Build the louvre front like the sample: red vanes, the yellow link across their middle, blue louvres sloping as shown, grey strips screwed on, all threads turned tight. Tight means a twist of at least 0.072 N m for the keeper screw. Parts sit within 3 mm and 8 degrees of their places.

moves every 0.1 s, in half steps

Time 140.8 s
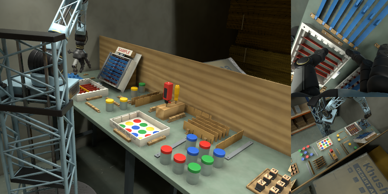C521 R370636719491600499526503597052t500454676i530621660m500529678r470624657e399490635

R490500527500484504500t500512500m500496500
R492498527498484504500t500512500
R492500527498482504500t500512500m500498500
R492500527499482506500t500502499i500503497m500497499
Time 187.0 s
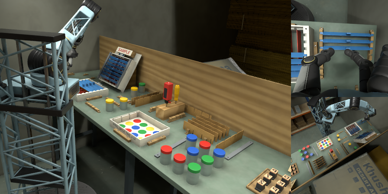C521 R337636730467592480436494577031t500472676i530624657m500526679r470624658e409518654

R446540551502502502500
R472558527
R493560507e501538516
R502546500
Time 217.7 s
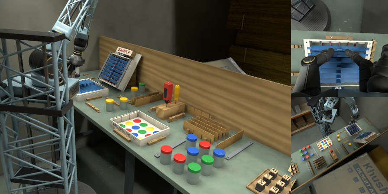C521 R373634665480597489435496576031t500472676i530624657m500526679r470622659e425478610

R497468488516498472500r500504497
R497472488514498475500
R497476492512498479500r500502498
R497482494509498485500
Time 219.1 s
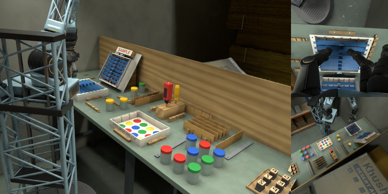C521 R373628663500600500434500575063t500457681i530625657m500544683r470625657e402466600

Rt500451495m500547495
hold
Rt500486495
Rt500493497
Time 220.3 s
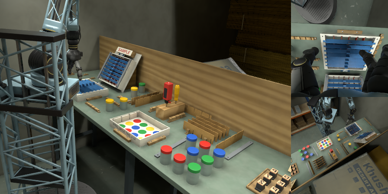C521 R381624655500600500434499575127t500423677i530625657m500573678r470625657e402461588

Rt500506500m500489500
R502500498t500506500m500489500
Rt500507500m500489500
Rt500508500m500489500
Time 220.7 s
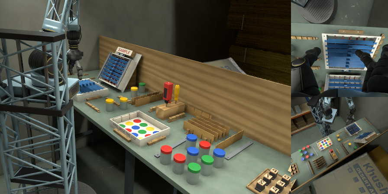C521 R382623654500600500434500575107t500429676i530625657m500560678r470625657e402461587

Rt500509499m500489500
Rt500509500m500489499 B500500499
Rt500509500m500495500 B500500495
Rt500509500m500495499 B500500488
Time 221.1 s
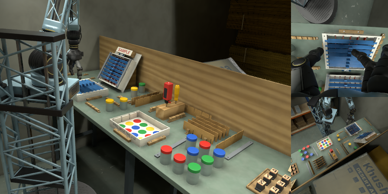C521 R382623654500600500435500576086t500439676i530625657m500548677r470625657e402461587

Rt500509500 B500500481
Rt500509500m500498499 B500500474
Rt500499500m500498500 B500500468
R502500500t500501500i500498502m500493499r500498502 B500500462
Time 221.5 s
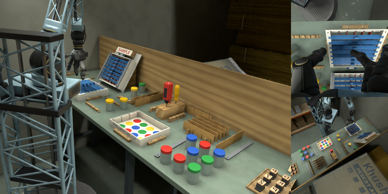C521 R391623653500600500440500580075t500447676i530625657m500546677r470625657e406461586

Rt500502500i500501500m500501500r500500499 B500500456
Rt500505500m500502500r500500499 B500500450
Rr500501499 B500500445
Rt500501500i500499500m500499500 B500500441
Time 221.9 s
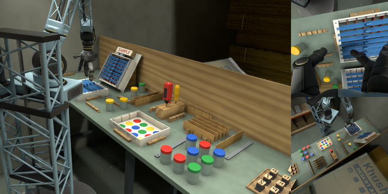C521 R409623650500600500452500588073t500449676i530625657m500545677r470624657e413461581

Rt500504499i500498501m500492499r500499502 B500500436
Rt500502498i500501499m500501500r500500501 B500500432
Rt500504500i500503497m500497500r500498501 B500500429
Rt500500499i500503497m500504500r500500499 B500500426
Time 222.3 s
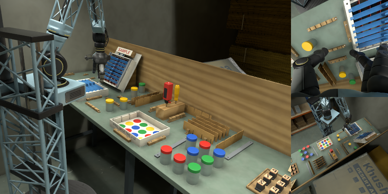C521 R431623642500600500471500596067t500452675i530620661m500543676r470624658e422461573

R502500498i500505496m500503500r500502498 B500500423
Ri500503497 B500500420
Rr500505496 B500500419
Ri500505496r500504496 B500500418
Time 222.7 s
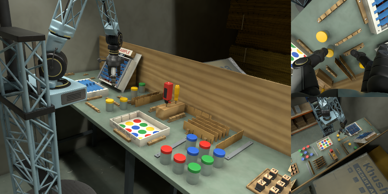C521 R455623626500600500494500600070t500452674i530619662m500545676r470623659e430461562

Ri500503497r500502498 B500500418
B500500419
Ri500505496 B500500420
Ri500505496 B500500421
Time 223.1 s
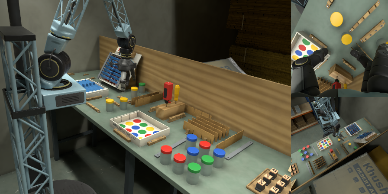C521 R475623605500600500518500598071t500452674i530619662m500545676r470625656e436461548

B500500422
Ri500503497 B500500425
B500500428
B500500431
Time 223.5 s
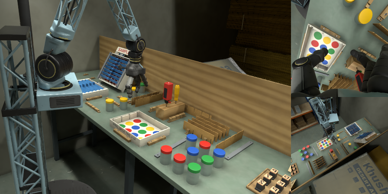C521 R489623582500600500539500592071t500452674i530624658m500545676r470625656e438461535

Ri500501499 B500500435
B500500440
R500498502 B500500445
B500500450
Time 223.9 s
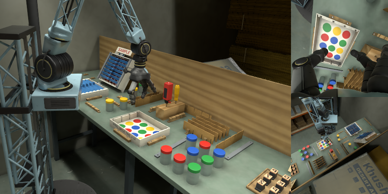C521 R496623561500600500555500583071t500452674i530624657m500545676r470625656e437461524

B500500455
B500500461
B500500467
R498500502 B500500474
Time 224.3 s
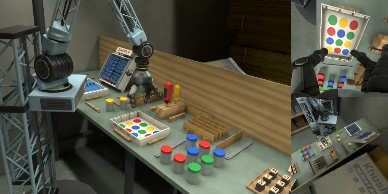C521 R499623547500600500565500576071t500452674i530624657m500545676r470625656e436461518

B500500480
B500500487
B500500494
hold
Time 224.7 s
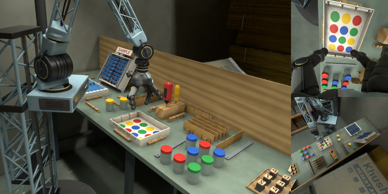C521 R499623542500600500568500573071t500452674i530624657m500545676r470625656e435461515

R500500502
hold
hold
R510504495502498498500
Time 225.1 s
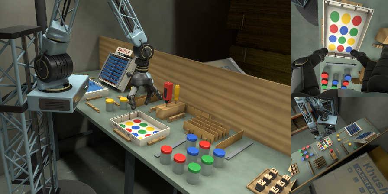C521 R499623542500600500568500573071t500452674i530624657m500545676r470625656e435461515

R523508488504496498500
R542514478508494495500
R558520471509492493500
R569526466513490493500
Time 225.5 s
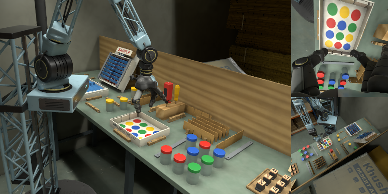C521 R507626539503600505565494576071t500452674i530624657m500545676r470625656e440464509

R581530460515488491500
R586532456515488489500
R586532454515488489500
R586530456515488487500
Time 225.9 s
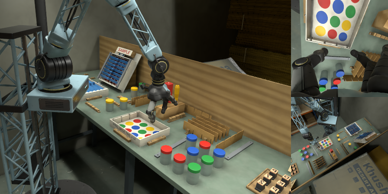C521 R525633530508598516557482580071t500452674i530624657m500545676r470625656e451475491

R586530456515488487500
R584532456515488487500
R579538461513490487500
R556548473509494491500e530570435
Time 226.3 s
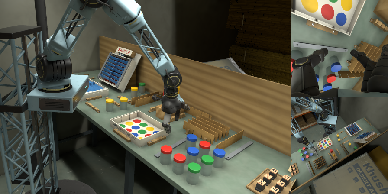C521 R543640521515595528548469582071t500452674i530624657m500545676r470625656e458490471

R529552487503496494500e531554461
R510544497502498496500e525532484
R502530500e518516498
R498516500e508506503
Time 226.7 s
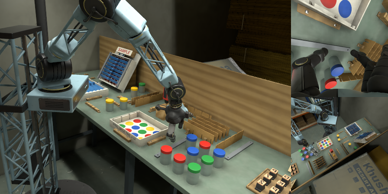C521 R547649519516594530545466582071t500452674i530624657m500545676r470625656e464499466

Re502502502
hold
hold
hold
R502510502
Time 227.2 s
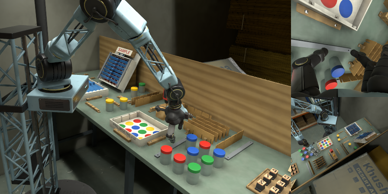C521 R547650520517594530545466582071t500452674i530624657m500545676r470625656e464499466

R504518502
R504522502
R502520500
R500518500
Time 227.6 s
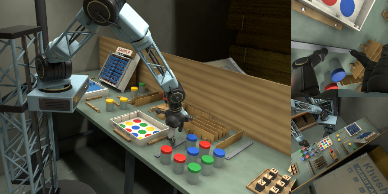C521 R547654520517594530545466582071t500452674i530624657m500545676r470625656e467502466

R500514500
R500508500
hold
hold
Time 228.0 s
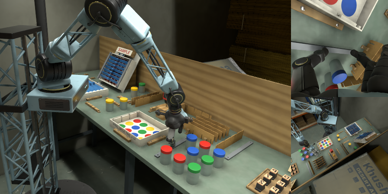C521 R547655520516594530545466582069t500453674i530624657m500545676r470625656e468502466

R495504507500500500500
R489504515
R484504520t500498501
R480504520
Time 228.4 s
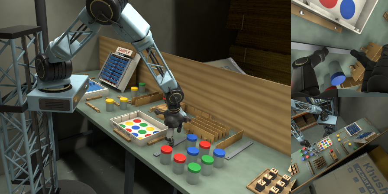C521 R546656522516594529545467583069t500453674i530624657m500545676r470625656e468501469

R482504520
R488504517t500497501
R491504511
Rt500497501
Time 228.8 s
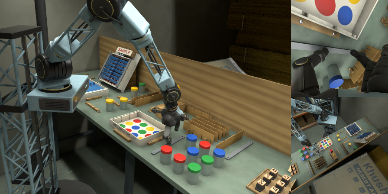C521 R543655525516594529545467583069t500453674i530624657m500545676r470625656e468499471

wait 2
Rt500496501
R500498502t500502495m500496495
R500488502t500506490m500493490
R498478498502494500500t500510485m500490485
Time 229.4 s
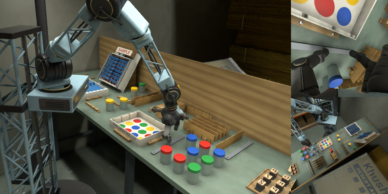C521 R543654525516594529545466583059t500457669i530624657m500539669r470625656e467498471

R495472492500482500500t500511487m500490488
R493480485496468500500t500508491m500490493
R492492481496458498500t500505496m500496498
R490498481496452498500t500503499m500497500
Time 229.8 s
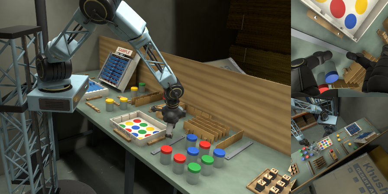C521 R541651522509595530522468592038t500468656i530624657m500530660r470625656e464500464

R488500479494450501500t500503501m500496500
R488500481494450501500t500493506m500498500
R488502481494450501500t500501500i500498502m500493498r500497503
R488500479494450499500t500502500i500501500m500499500r500499500
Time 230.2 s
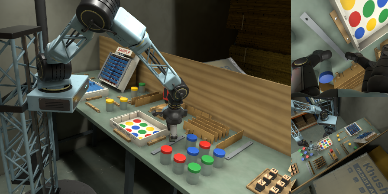C521 R538651518499596528486472595035t500467659i530624658m500525659r470624657e463506457

R488500479494448501500t500506497i500498502m500496499r500498502
R488500481494448501500t500502500i500501499m500502501r500501499e502524482
R488500481494450501500t500501499m500500501r500503497e505520486
R486500481492452499500t500502500m500502501e503514492
